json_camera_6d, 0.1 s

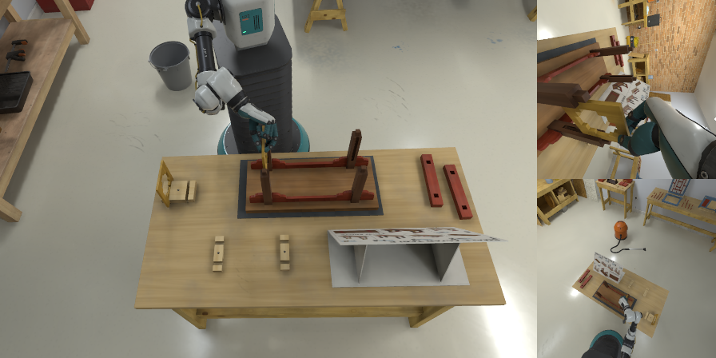R -13 -95 1092, 6 97 25, 100 -5 -5, 3, tips 15 36 125, 24 54 127, 6 54 124, -9 40 59, -20 38 54. Base. Camera 1156, -6 -52 -85
{"arm": {"position": [-0.013, -0.095, 1.092], "rotation": [0.038, -0.253, 0.967, 0.998, -0.047, -0.051], "gripper": 0.003, "thumb": [0.015, 0.036, 0.125], "index": [0.024, 0.054, 0.127], "middle": [0.006, 0.054, 0.124], "ring": [-0.009, 0.040, 0.059], "little": [-0.020, 0.038, 0.054]}, "base": [0.000, 0.000, 0.000]}

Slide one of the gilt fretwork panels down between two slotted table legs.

{"arm": {"position": [-0.012, -0.078, 1.118], "rotation": [0.037, -0.253, 0.967, 0.998, -0.047, -0.050], "gripper": 0.000, "thumb": [0.017, 0.059, 0.116], "index": [0.021, 0.043, 0.122], "middle": [0.005, 0.046, 0.121], "ring": [-0.010, 0.040, 0.058], "little": [-0.020, 0.038, 0.054]}, "base": [0.000, 0.000, 0.000]}
